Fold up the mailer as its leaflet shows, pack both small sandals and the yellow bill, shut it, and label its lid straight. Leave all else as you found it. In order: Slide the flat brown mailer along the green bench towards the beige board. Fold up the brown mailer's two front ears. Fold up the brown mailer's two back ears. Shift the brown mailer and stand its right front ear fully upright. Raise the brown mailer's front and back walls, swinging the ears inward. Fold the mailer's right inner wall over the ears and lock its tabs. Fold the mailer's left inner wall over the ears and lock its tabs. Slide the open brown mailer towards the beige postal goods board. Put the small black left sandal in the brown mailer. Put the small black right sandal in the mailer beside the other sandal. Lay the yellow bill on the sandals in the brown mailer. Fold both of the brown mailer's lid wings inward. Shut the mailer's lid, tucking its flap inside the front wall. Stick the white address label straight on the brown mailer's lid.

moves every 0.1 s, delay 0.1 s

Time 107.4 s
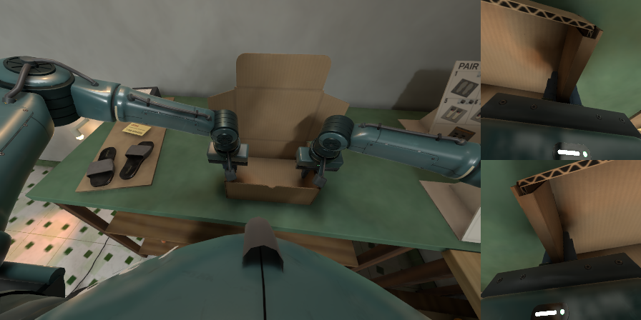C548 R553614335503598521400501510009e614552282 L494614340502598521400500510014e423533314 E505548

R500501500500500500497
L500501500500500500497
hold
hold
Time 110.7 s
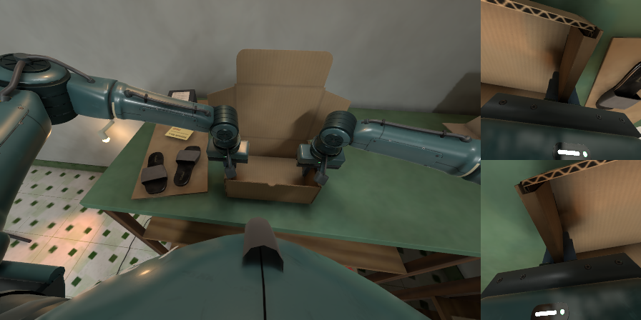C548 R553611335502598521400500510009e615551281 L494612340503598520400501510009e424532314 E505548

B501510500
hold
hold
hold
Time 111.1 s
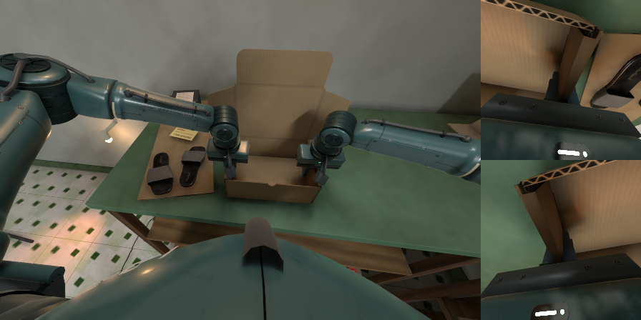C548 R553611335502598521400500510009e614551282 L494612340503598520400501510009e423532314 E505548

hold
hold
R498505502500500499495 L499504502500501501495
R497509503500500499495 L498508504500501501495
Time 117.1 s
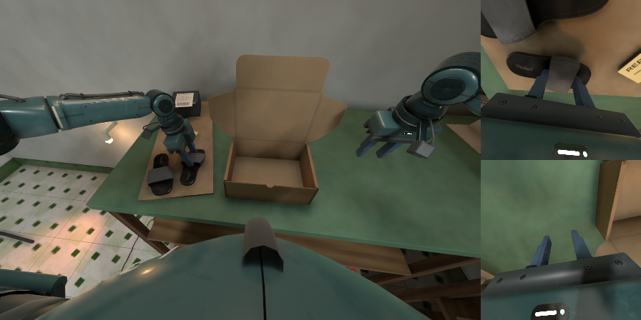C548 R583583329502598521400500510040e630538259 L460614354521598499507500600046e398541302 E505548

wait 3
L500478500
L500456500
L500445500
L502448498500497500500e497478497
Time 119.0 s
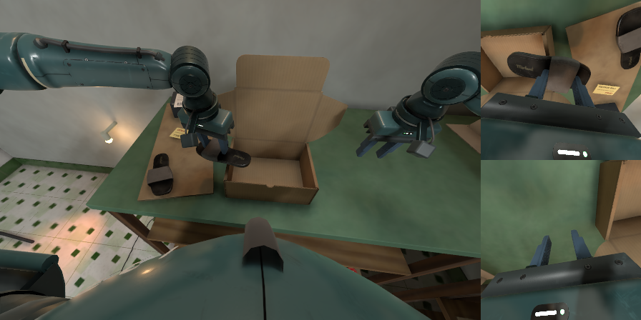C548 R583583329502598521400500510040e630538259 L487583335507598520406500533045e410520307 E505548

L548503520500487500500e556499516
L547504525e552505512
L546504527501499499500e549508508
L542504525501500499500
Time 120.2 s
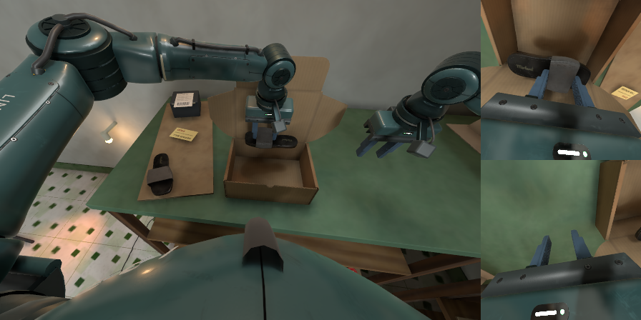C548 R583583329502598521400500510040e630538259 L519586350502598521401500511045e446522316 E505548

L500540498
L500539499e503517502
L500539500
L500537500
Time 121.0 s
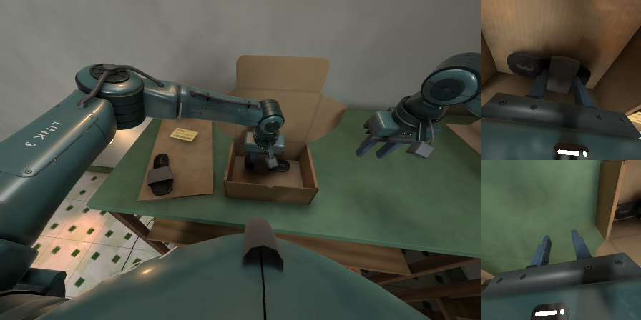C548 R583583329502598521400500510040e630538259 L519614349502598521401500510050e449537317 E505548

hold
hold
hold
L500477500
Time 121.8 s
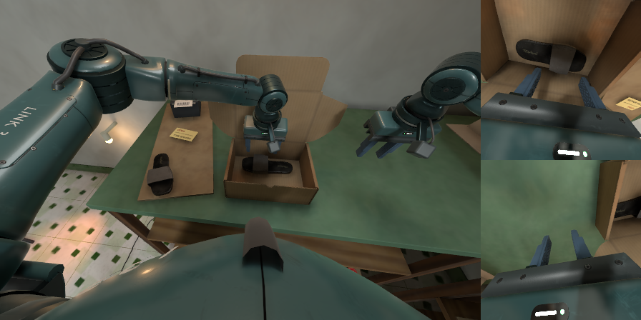C548 R583583329502598521400500510040e630538259 L518597349503598521401500512074e446529317 E505548

L457487490499515500500
L449496488499518500500
L448498487500519500500e444497486
L448499487500519501500e445496481
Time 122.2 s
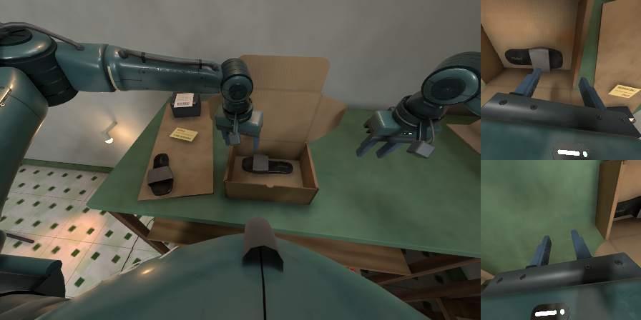C548 R583583329502598521400500510040e630538259 L500591344508598520406501534074e427524314 E505548

L447500488499519501500
L447502489499521500500
L448503490500522500500
L448504491500523501500
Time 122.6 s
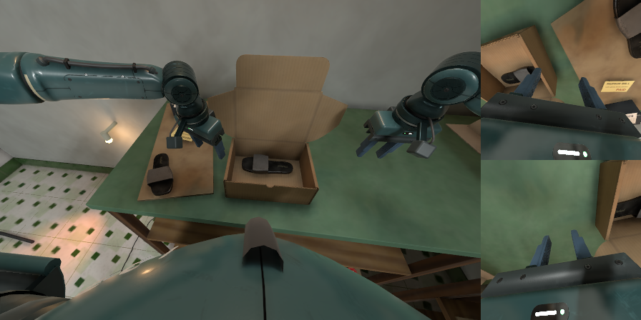C548 R583583329502598521400500510040e630538259 L477591340513598517420501560074e403525304 E505548

L448504491499523501500e460506465
L448503491499523501500
L448503492500524500500
L448503491500524500500
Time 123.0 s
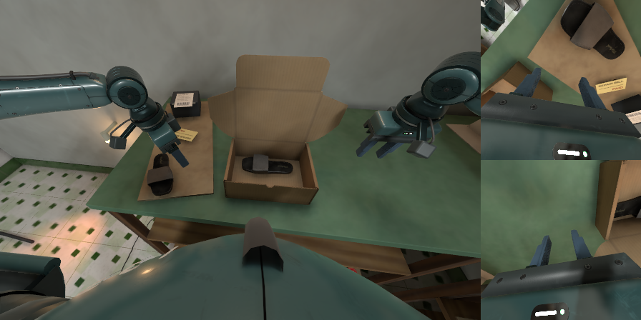C548 R583583329502598521400500510040e630538259 L454592336518598511445500583074e385528289 E505548

L451503492500522501500
L469502495500514501500
hold
hold
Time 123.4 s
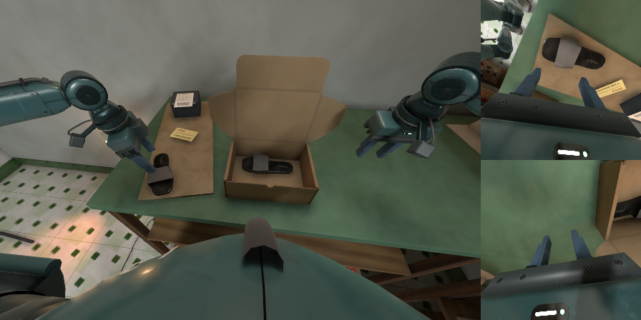C548 R583583329502598521400500510040e630538259 L438593333520598507468500595074e375533275 E505548

hold
L498519503
L495537505
L496546504e503507506
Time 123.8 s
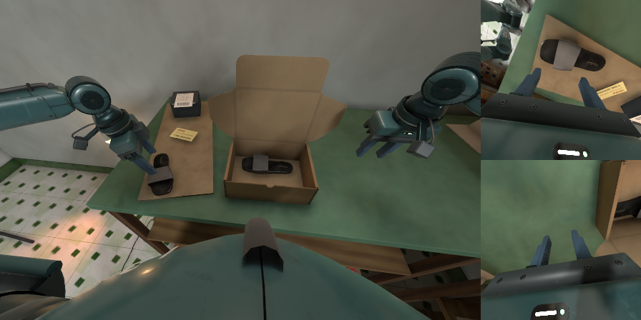C548 R583583329502598521400500510040e630538259 L437599334520598507468500595074e375533276 E505548

L498542502
L500529501
L500516500
L500506500
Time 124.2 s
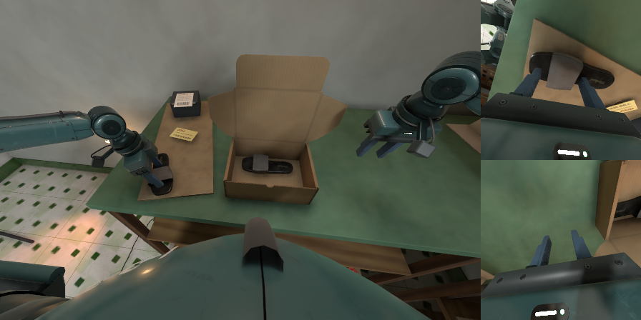C548 R583583329502598521400500510040e630538259 L437613335520598507467500595074e377536278 E505548

hold
hold
L500499500500500500467
hold
L500500500
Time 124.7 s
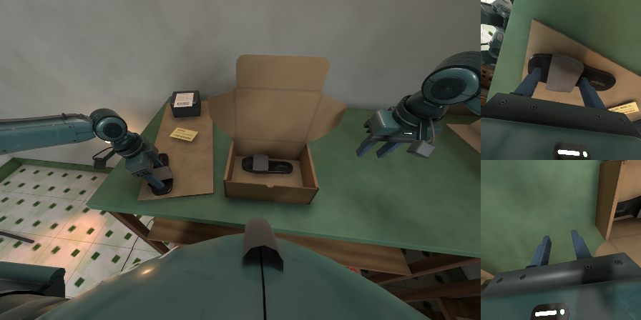C548 R583583329502598521400500510040e630538259 L437614335520598507467500595072e377537279 E505548

hold
hold
hold
hold
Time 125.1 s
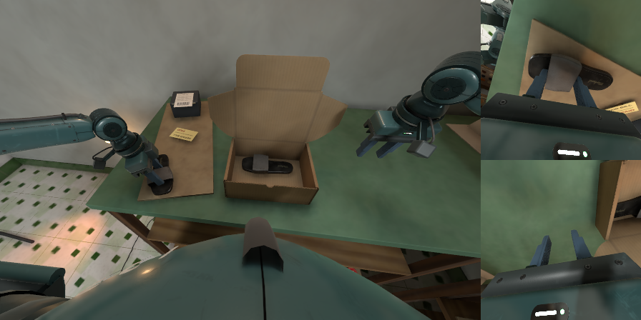C548 R583583329502598521400500510040e630538259 L437614335520598507467500595051e377537279 E505548

hold
hold
L500477500499500500492
L500454500499500500504
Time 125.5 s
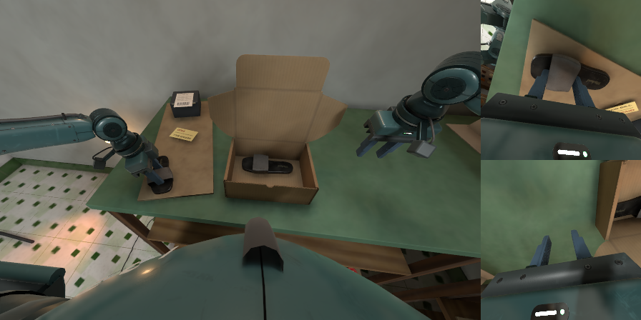C548 R583583329502598521400500510040e630538259 L437614335519598507467500595046e377537278 E505548

L501442501
L504446500500498500500
L519456500500487500500
L535469501500475500500e512483518
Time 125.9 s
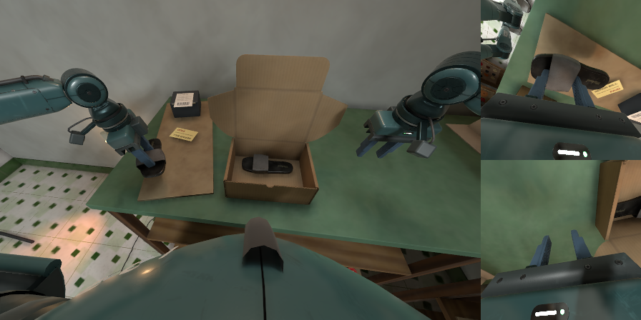C548 R583583329502598521400500510040e630538259 L438591335520598507464500593046e376532276 E505548

L547482501501467500500e521482529
L553491501501463500500e527484535
L555496500500465499500e535484539
L555498500500468499500e541484539
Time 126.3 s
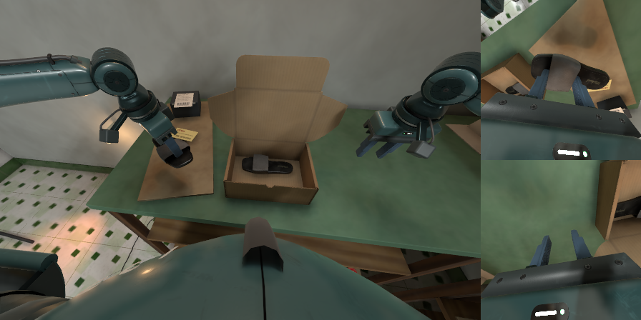C548 R583583329502598521400500510040e630538259 L459584335513598516425500566046e384526287 E505548

L555499500500471499500e548486538
L555500499500472499500e552488535
L555500498500474500500e555489531
L555500497501478500500e557492526
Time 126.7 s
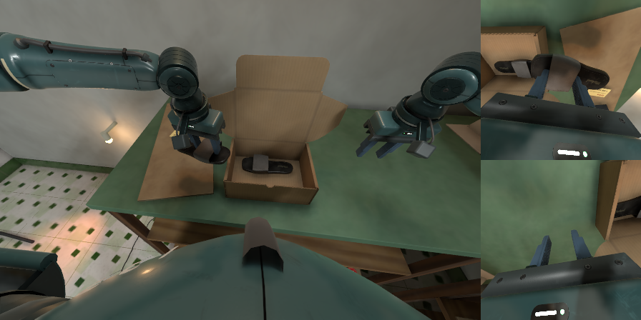C548 R583583329502598521400500510040e630538259 L482584335506598520404500529046e404519303 E505548

L555501495501485499500e556495520
L555502493500492499500e554498515
L554503492e553501511
L554503491e552502507
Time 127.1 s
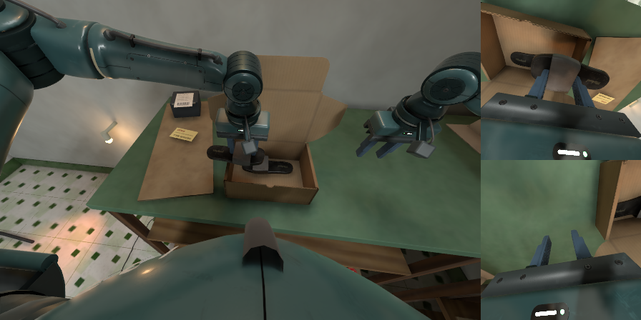C548 R583583329502598521400500510040e630538259 L506584332502598520401500510046e428517313 E505548

L555503491
L551503491
L531502494
L510501498
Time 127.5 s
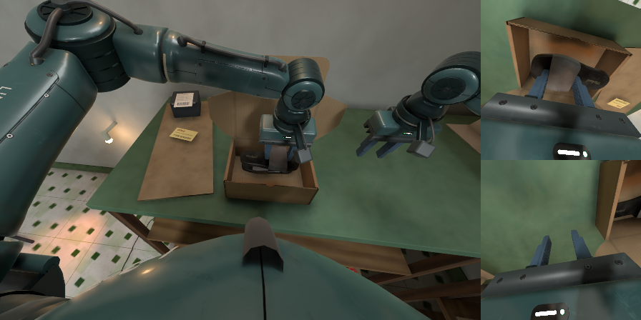C548 R583583329502598521400500510040e630538259 L528586328502598520401500510046e450519314 E505548

L500500501
hold
L500502500
L499516500
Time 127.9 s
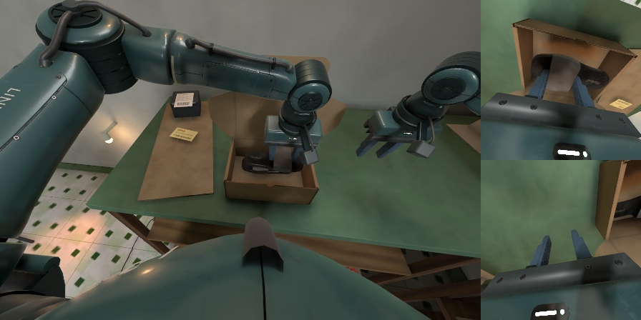C548 R583583329502598521400500510040e630538259 L529586328502598520401500510046e453519314 E505548

L498531500500499500500
L499538501e504517503
L499539500e506516502
L499539500
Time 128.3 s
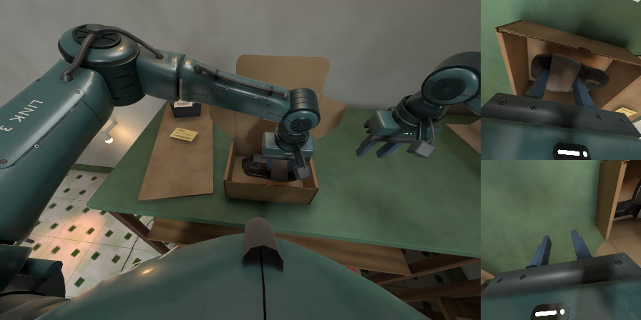C548 R583583329502598521400500510040e630538259 L529599328502598520400500509046e454525315 E505548

L500537500
L500528500
L500518499500500500520
L500508500
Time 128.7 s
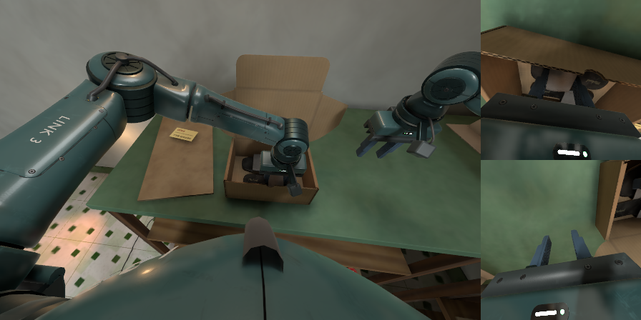C548 R583583329502598521400500510040e630538259 L528613328502598520400500509046e456533316 E505548

L500502500
hold
hold
hold
L500478500
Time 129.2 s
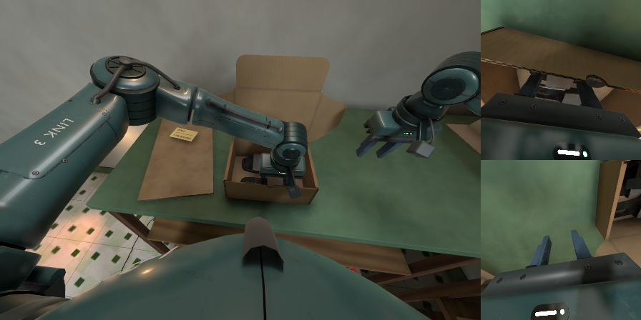C548 R583583329502598521400500510040e630538259 L529614328502598520400500509066e457534316 E505548

L499456501500500500540e492474499
L495447501501501500540e488468498
L487453501500501500540e483471497
L471470503500501500534e468482499
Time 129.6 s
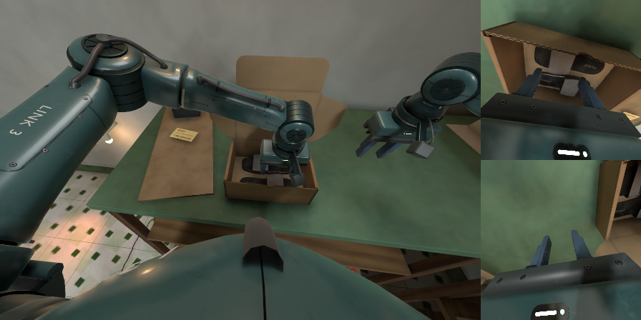C548 R583583329502598521400500510040e630538259 L528600328502598521400500510076e453526316 E505548

L455487504500502500500e454491499
L447497505500503500500e448494496
L446499505499503501500
L447499504499502501500
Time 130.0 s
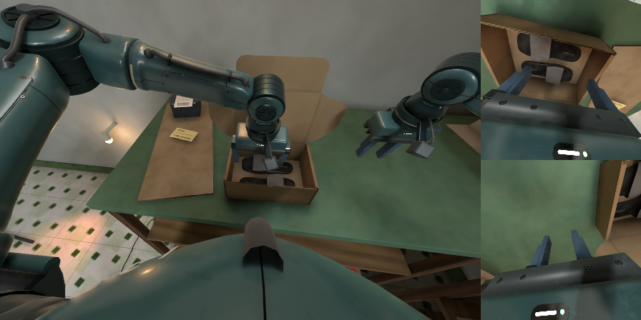C548 R583583329502598521400500510040e630538259 L511591330503598521401501513110e436519315 E505548

L447499505500502500500
L447499508500502500500
L448499512500502501500e455501480
L450500517e460502479
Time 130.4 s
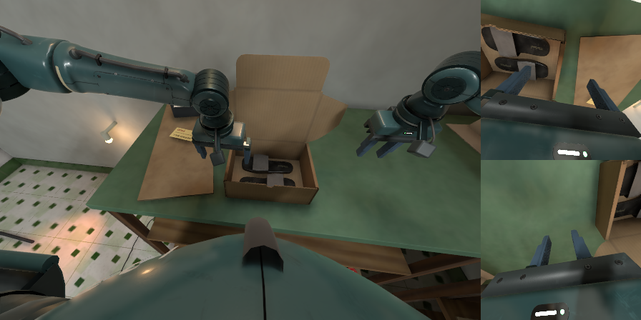C548 R583582329502598521400500510040e630538259 L488590333504598521401501516110e413520309 E505548

L451500520e464505479
L451500522e467505478
L453501524
L461502531500501500500
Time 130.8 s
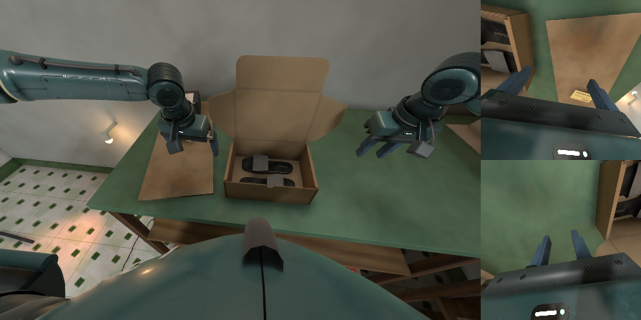C548 R583583329502598521400500510040e630538259 L466591341504598521402500517110e397522299 E505548

L469504539500503500500
L478506546500504501500
L484507550500505501500
L487506552500505500500e521505518
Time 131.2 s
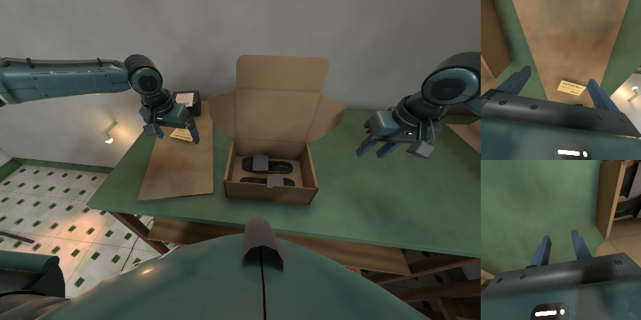C548 R583583329502598521400500510040e630538259 L452592357505598520402500521110e393525297 E505548

L487506552500505500500
L487506552501505501500
L488507548501505501500
L493504530
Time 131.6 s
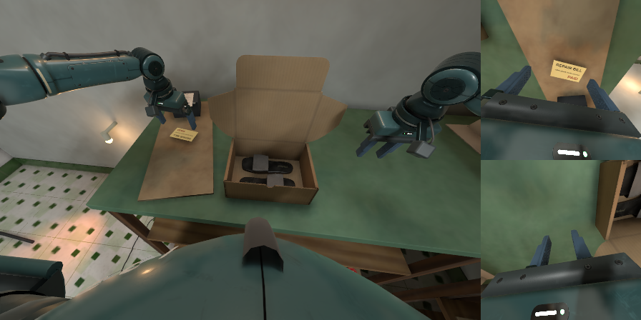C548 R583583329502598521400500510040e630538259 L446595379506598519404500528110e403529305 E505548

L499502511500501500500
hold
hold
L499518504
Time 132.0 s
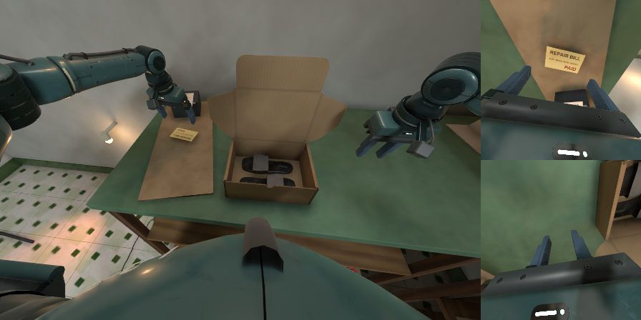C548 R583583329502598521400500510040e630538259 L445596387507598519405500531110e409532309 E505548

L498537507
L499546506e512521507
L500542504
L500529501
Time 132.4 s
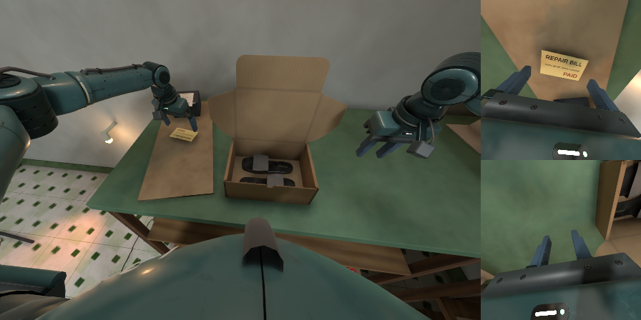C548 R583583329502598521400500510040e630538259 L444608389506598519405500531110e412538310 E505548

L500516500
L500506500
hold
hold
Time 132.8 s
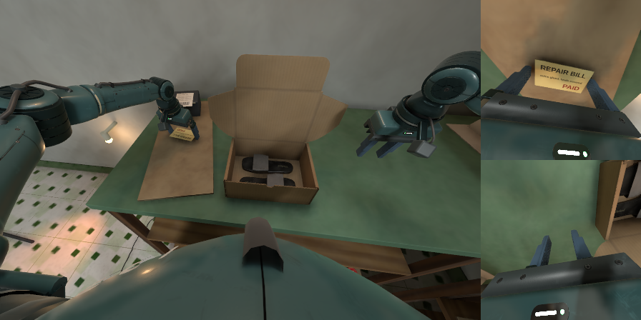C548 R583582329502598521400500510040e630538259 L444617389506598519405500531110e414542311 E505548

L500500500500500500486
hold
hold
hold
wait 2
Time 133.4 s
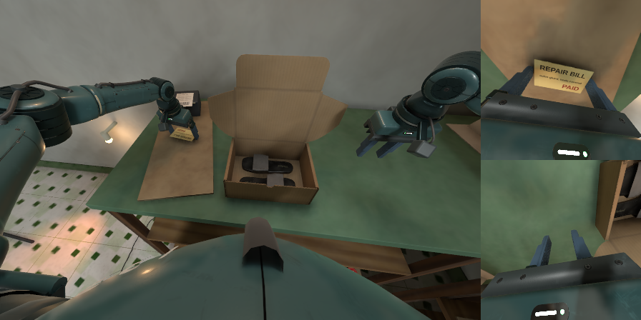C548 R583582329502598521400500510040e630538259 L444617389506598520405500531100e414542311 E505548

hold
hold
L500500500500500500495
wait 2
L500478500
L500457500
L500447499
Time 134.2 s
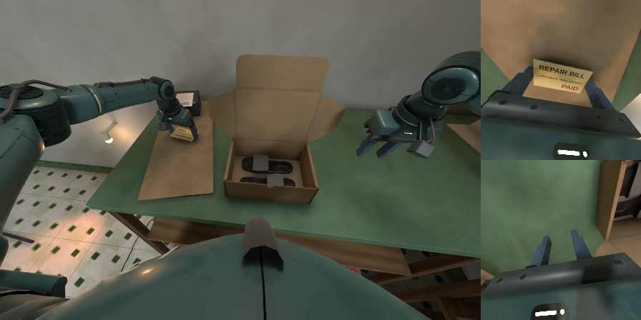C548 R583583329502598521400500510040e630538259 L444614389506598519405500531099e413541311 E505548

L502451494500499500500e491473495
L506463479500498500500e482475490
L511478464500497500500e474479483
L514490454500497500500
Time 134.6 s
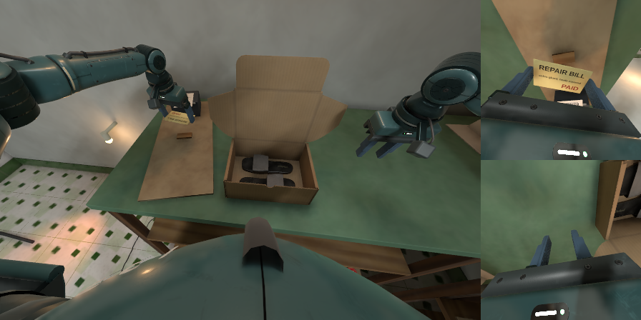C548 R583583329502598521400500510040e630538259 L445594385506598520404500529099e408530308 E505548

L516495452499497499500
L516498451499497499500
L516498451500496500500e484492486
L518499451500496500500e489491489
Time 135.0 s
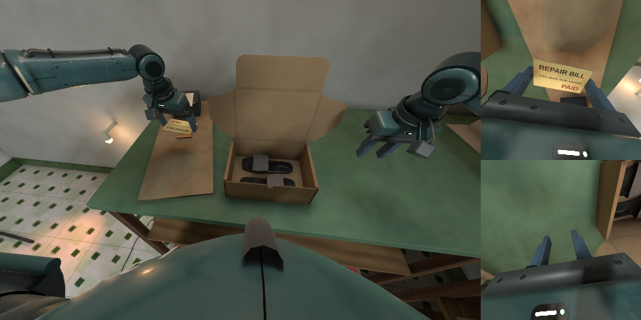C548 R583583329502598521400500510040e630538259 L452591365505598520403500525099e397526300 E505548

L523499455499496500500
L532499466499496500500
L543499478499496500500
L549500486500496499500
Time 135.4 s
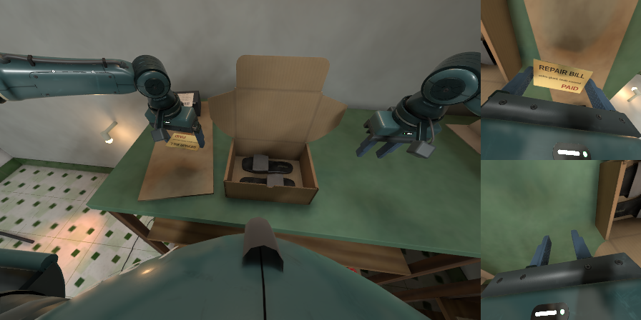C548 R583583329502598521400500510040e630538259 L462590347504598521402499519099e396522298 E505548

L551501490500495499500e539494523
L550501492500496500500e543493522
L551500494500496500500e546495520
L551500494e545499517
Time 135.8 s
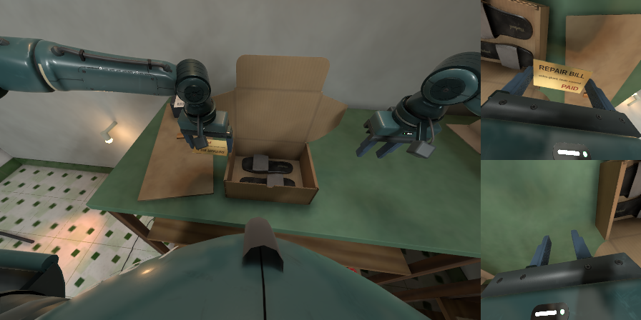C548 R583583329502598521400500510040e630538259 L483590342502598521401500512099e411520308 E505548

L551501495500499499500e546501514
L551501496e546501511
L551501496e547502508
L551501495e548504505
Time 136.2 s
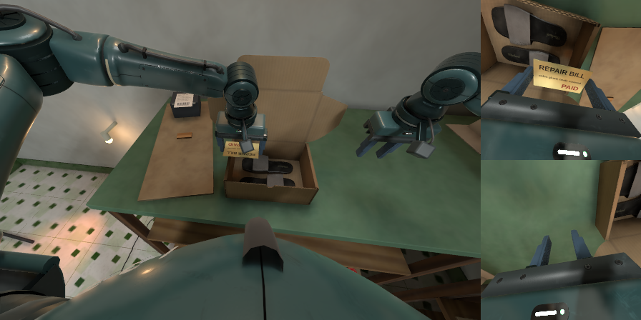C548 R583583329502598521400500510040e630538259 L505591340502598520400500510099e432520314 E505548

L547502496e545505502
L529501498
L510500499
hold
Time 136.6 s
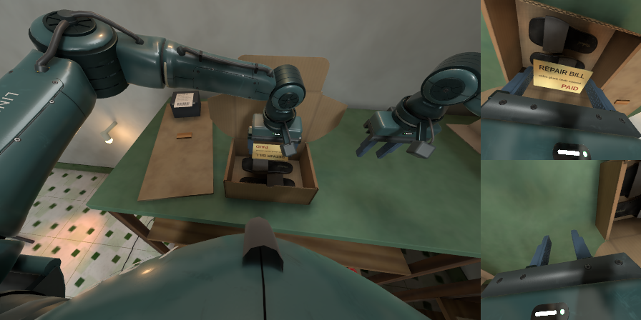C548 R583583329502598521400500510040e630538259 L523591338502598520400500510099e449521315 E505548

hold
hold
hold
L500516501
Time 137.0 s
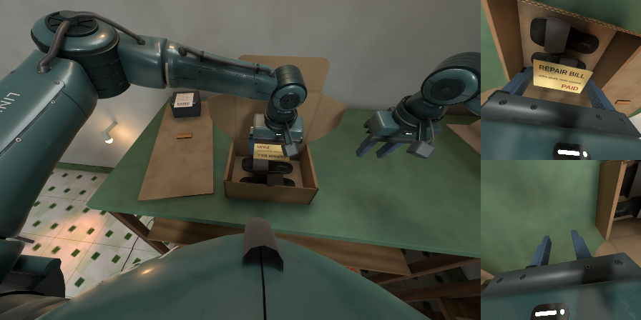C548 R583583329502598521400500510040e630538259 L524591338502598521400500510099e449521315 E505548

L501532501
L501544501
L500545501
L500535500e506516501
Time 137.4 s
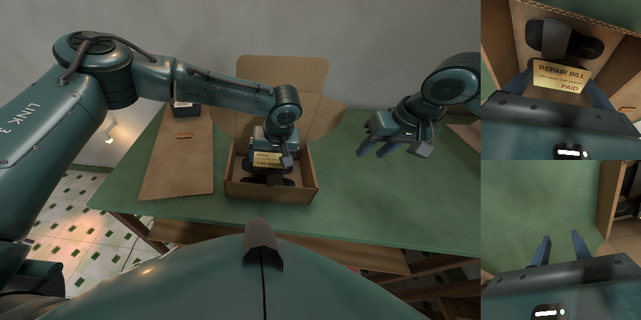C548 R583583329502598521400500510040e630538259 L524603338502598520400500510099e450528316 E505548

L500520500500500500511
L500508500
hold
hold
